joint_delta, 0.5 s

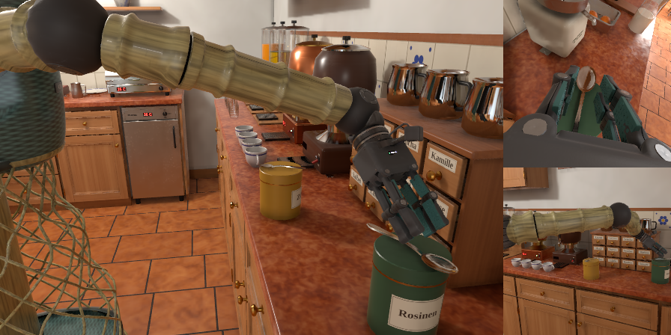R joints 99 49 59 64 53 75 102, 940 -717 204, 21 -75 -63, -96 -26 -1, 36. Torso joints 787. Camera 610 -1202 495, 13 93 -35, 99 -14 -1

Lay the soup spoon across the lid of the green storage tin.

R541465511517539629552528
